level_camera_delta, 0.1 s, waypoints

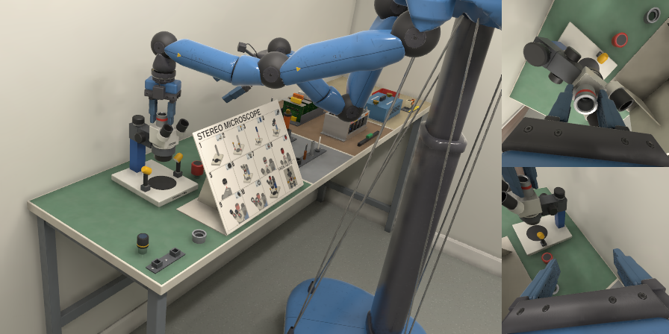R -30 578 1680, -76 64 -6, -38 -38 84, 94. L -195 623 1468, 0 100 0, 98 0 -18, 43. Base. Camera 857, 5 46 89, 99 -11 0

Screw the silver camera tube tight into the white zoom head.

R501500500 L500500499500493500458
